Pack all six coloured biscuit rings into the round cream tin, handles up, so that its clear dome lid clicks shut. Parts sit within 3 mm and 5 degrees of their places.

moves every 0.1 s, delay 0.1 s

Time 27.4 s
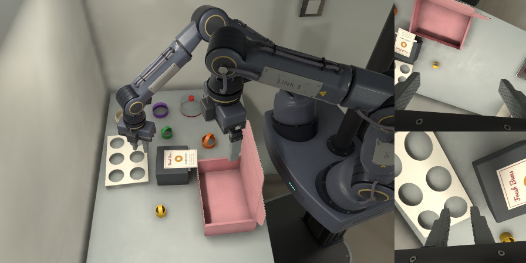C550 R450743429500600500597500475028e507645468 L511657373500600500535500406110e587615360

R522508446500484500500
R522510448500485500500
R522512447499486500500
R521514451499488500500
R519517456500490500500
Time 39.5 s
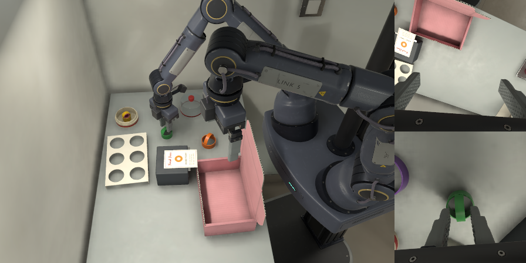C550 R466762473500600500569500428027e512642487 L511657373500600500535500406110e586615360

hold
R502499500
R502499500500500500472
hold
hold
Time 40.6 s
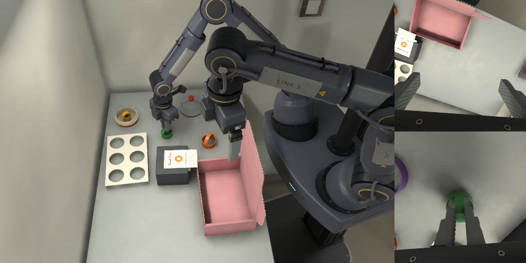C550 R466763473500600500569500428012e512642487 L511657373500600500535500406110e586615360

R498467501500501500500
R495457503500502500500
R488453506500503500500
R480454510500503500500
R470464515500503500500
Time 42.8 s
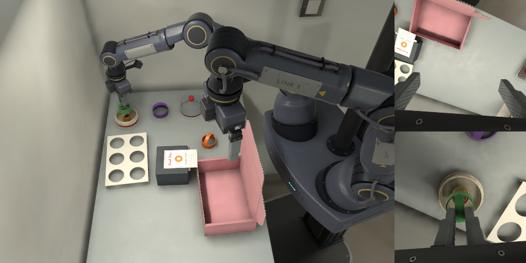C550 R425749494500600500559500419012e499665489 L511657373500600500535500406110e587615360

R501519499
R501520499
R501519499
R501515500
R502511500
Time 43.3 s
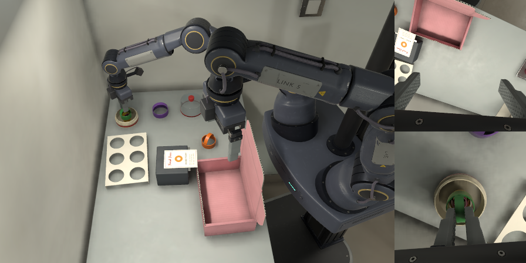C550 R424758493500600500559500419012e497670489 L511657373500600500535500406110e587615360

R502507500
hold
hold
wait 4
R502499499
hold
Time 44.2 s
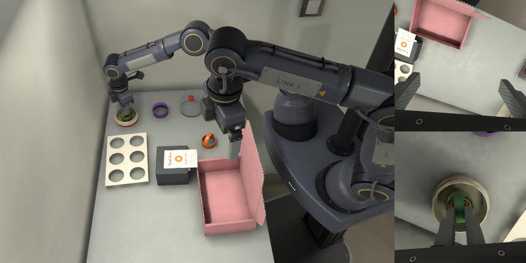C550 R424762493500600500559500419012e497672489 L511657373500600500535500406110e587615360

hold
hold
R501499499500501500515
hold
hold
hold
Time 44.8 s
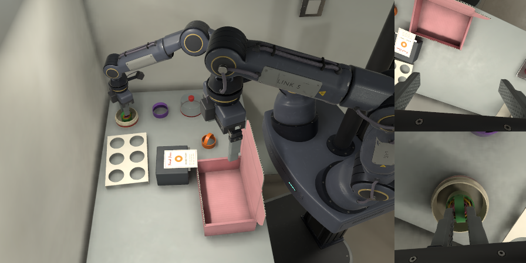C550 R424762493500600500558500419025e497672489 L511657373500600500535500406110e587615360

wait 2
R503494499
R505485499500499500500
R515479495500498500500
R532479488500496500500
R547484482500495500500
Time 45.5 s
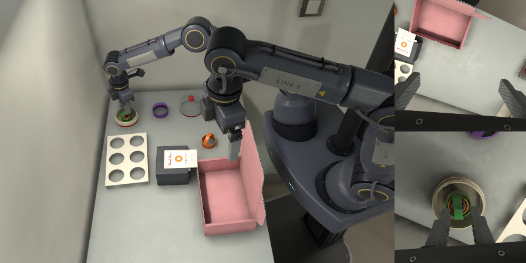C550 R427757492500600500559500419027e499666489 L511657373500600500535500406110e587615360

R553489480500494500500
R556493479500493500500
R557495478499491500500
R559497478499490499500
R557498479500491499500
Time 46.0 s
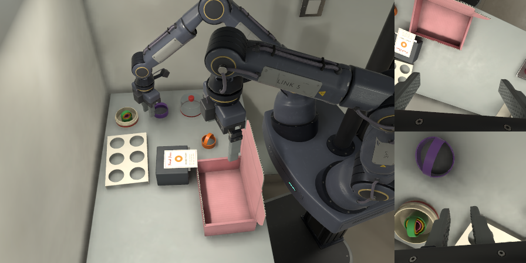C550 R453752482499600500568501427027e513642490 L511657373500600500535500406110e586615360

R558499478500491499500
R557500478500491499500
R558501479500491499500
R558501479500491500500
R556501480500493500500
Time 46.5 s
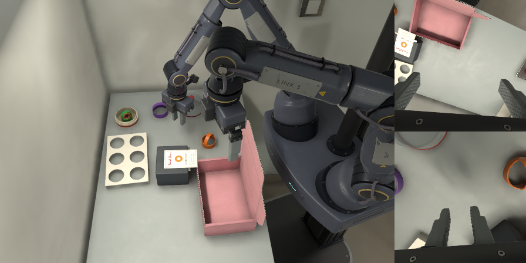C550 R482752471500600500579500439027e525630488 L511657373500600500535500406110e586615360

R552501481500494500500
R543501484500496499500
R529501489500497499500
R517501494
R508500497
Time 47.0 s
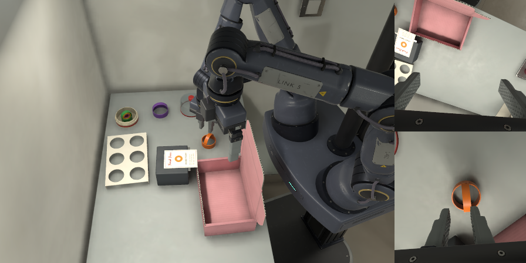C550 R505753463500600500585500447027e532624484 L511657373500600500535500406110e586615360

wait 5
R501500500
hold
hold
hold
R501505500
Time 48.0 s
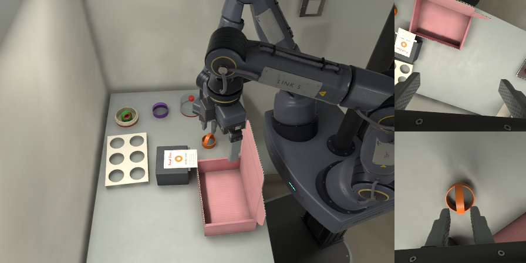C550 R507753462500600500585500448027e532624483 L511657373500600500535500406110e586615360

R501511500
R501516500
R501515500
R501512500
R501508500
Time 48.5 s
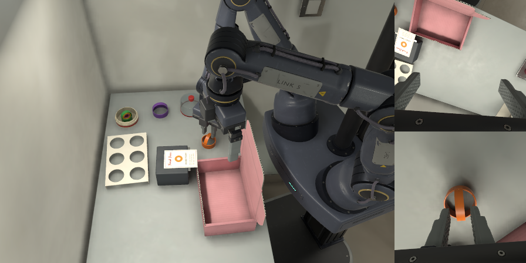C550 R507760462500600500585500448027e526627480 L511657373500600500535500406110e586615360

hold
hold
hold
R501499500500500500472
hold
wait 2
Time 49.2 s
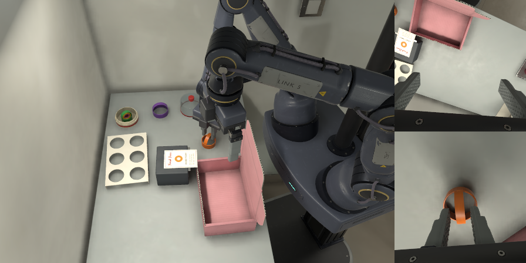C550 R507761462500600500585500448027e524628479 L511657373500600500535500406110e586615360

hold
hold
R501495500
R501486500
R498473501500502500500
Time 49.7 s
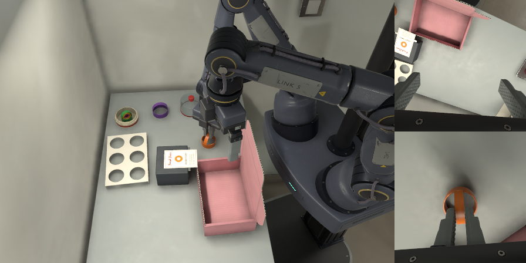C550 R507761462500600500585500448012e525628479 L511657373500600500535500406110e586615360

R493460503500503500500
R484453507500504500500
R474455510500505500500
R465463513500506500500
R458471515500506500500
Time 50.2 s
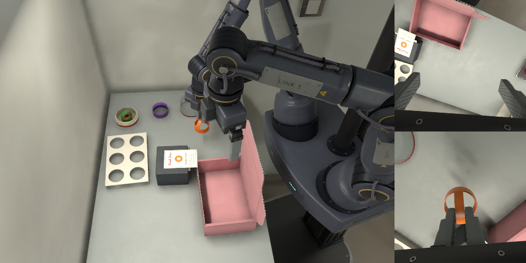C550 R500742465500600500582500443012e541620489 L511657373500600500535500406110e586615360

R453478518500507500500
R451485519500507500500
R450491519500507501500
R449496519501507501500
R449500520501507501500
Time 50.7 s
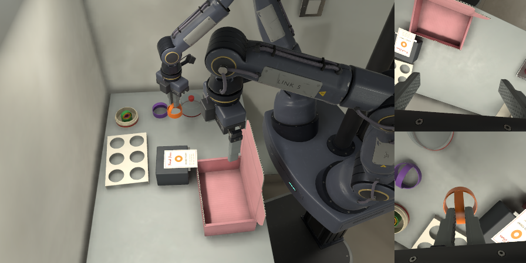C550 R473731475500600499574499432012e535623490 L511657373500600500535500406110e586615360

R448503520500507500500
R449506520500507500500
R450509519500507501500
R451511518500506501500
R451514519500506501500
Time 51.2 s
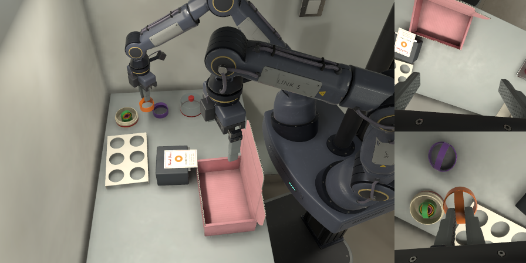C550 R446734485501600500565499424012e517637489 L511657373500600500535500406110e586615360

R454518517501505501500
R460520515501504501500
R471519511500503501500
R482516506500502501500
R492511503
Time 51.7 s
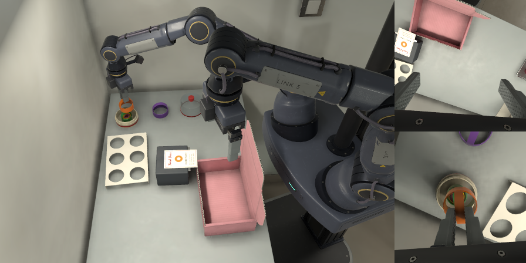C550 R426744493501600499559499419012e501659488 L511657373500600500535500406110e587615360

hold
hold
hold
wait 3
R502498499
hold
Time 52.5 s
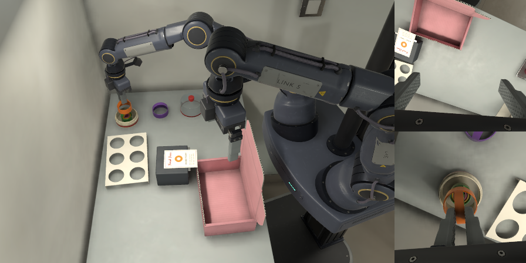C550 R425746494500600500559500419012e499664488 L511657373500600500535500406110e587615360

hold
R501499499
R501500499
R501506499
R501514499
R501520499
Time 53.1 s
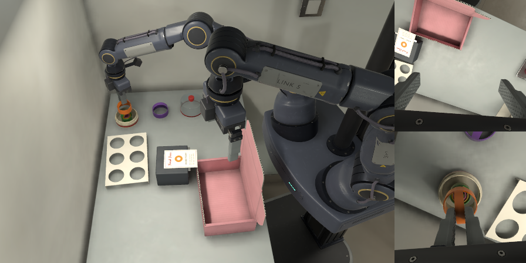C550 R424747493500600500559500419012e499664487 L511657373500600500535500406110e587615360

R501522500
R501521500
R501518500
R501512499
R501507499
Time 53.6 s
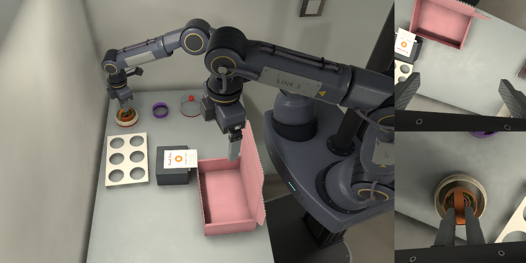C550 R424758493500600500559500419012e497670488 L511657373500600500535500406110e587615360

R501503499
hold
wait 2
R502499499500500500516
hold
hold
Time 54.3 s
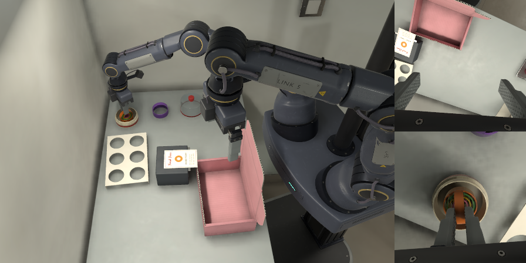C550 R424760493500600500559500419012e497671488 L511657373500600500535500406110e587615360

hold
R501499500
hold
R502495500
R504487500500501501500
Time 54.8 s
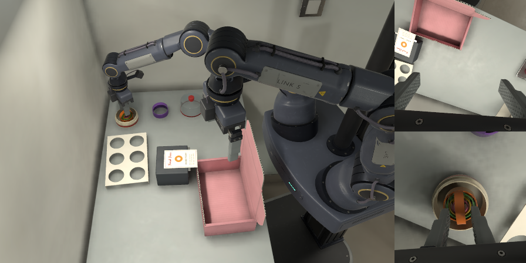C550 R424760493500600500559500419028e497671488 L511657373500600500535500406110e587615360

R513482503500505501500
R528482508500510500500
R542486512500516500500
R551490514500521500500
R552493514500522500500
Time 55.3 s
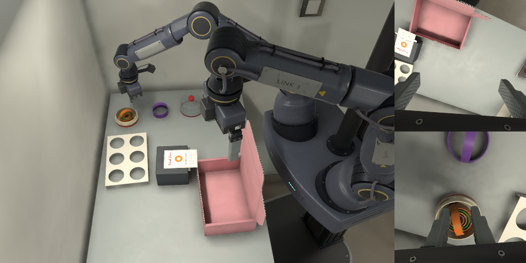C550 R437754497499600500544500410028e503657491 L511657373500600500535500406110e587615360

R550495514500520499500
R541497511500515499500
R529498508500509499500
R517498504500504500500
hold
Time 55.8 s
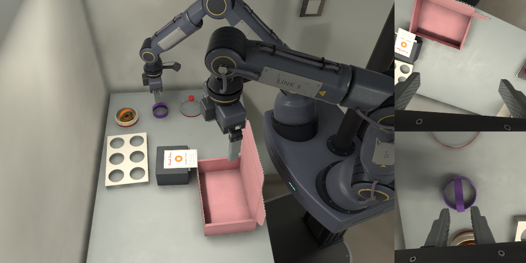C550 R457752503500600500518500402028e515641494 L511657373500600500535500406110e586615360

R502499500
hold
hold
R502505499
R502511499500499500500
R502515499500498500500
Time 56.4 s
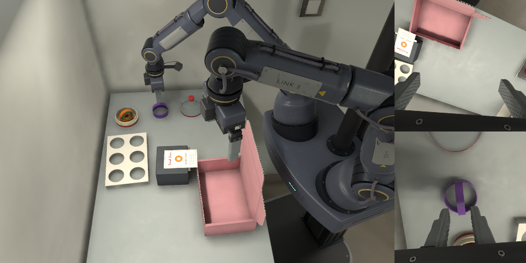C550 R458753503499600500518500402028e515641494 L511657373500600500535500406110e586615360

R501514500500497500500
R501512499
R501508499
hold
R501500500
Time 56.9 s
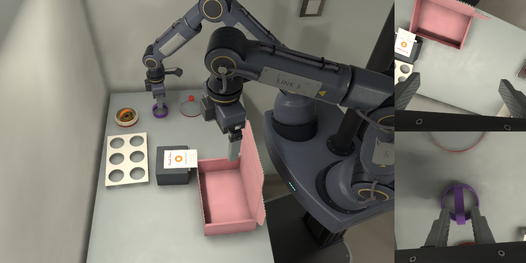C550 R458760503500600500521500402028e512645495 L511657373500600500535500406110e586615360

hold
hold
R501499499500500500472
hold
hold
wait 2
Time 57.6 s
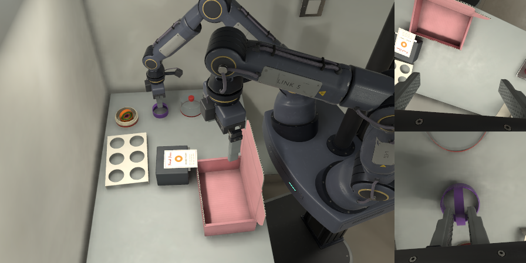C550 R458760503500600500521500402013e512645495 L511657373500600500535500406110e586615360

hold
R502497500
R501491500
R500482499500498500500
R494470497500494500500
R486462495500490500500
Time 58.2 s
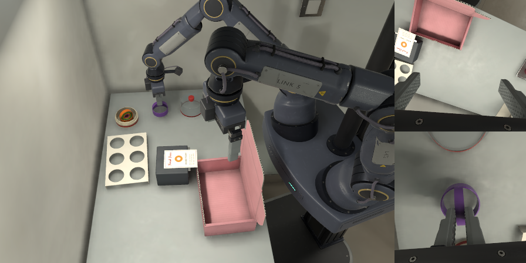C550 R458757503500600500521500402012e514643495 L511657373500600500535500406110e586615360

R474464492500487500500
R464473489500485500500
R456485486500484500500
R453493485500484500500
R456499486500486501500
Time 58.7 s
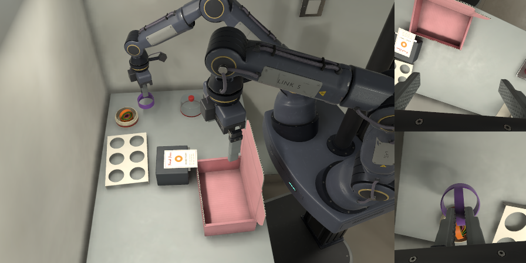C550 R443742499500600500543500410012e511645492 L511657373500600500535500406110e586615360

R463503489500489501500
R473503492500493501500
R483503494501496501500
R492500497
hold
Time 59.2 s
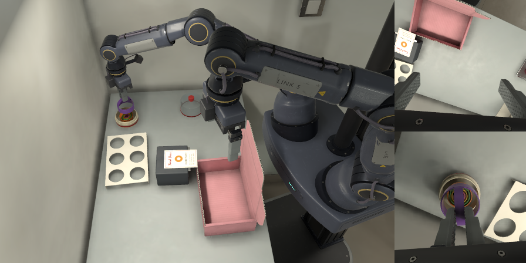C550 R425743494500600500558500419012e500661488 L511657373500600500535500406110e587615360

hold
hold
R502507499
R502516499
R502523499
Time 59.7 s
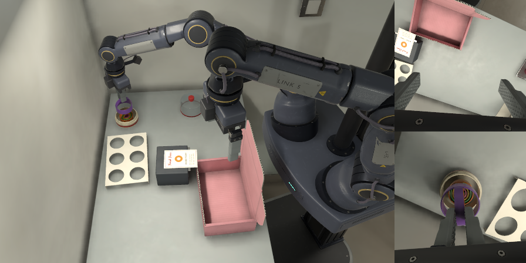C550 R424744493500600500558500419012e500662487 L511657373500600500535500406110e587615360

R501523500
R501522500
R501519500
R502514499
R502508499
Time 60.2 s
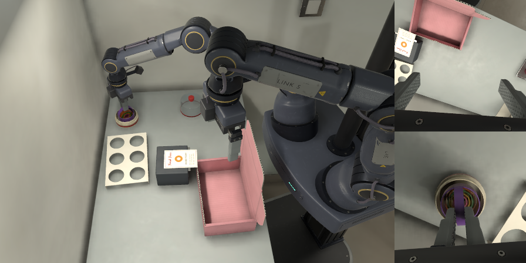C550 R425757493500600500558500419012e497668488 L511657373500600500535500406110e587615360

R502504499
hold
hold
R501499500500500500516
hold
hold
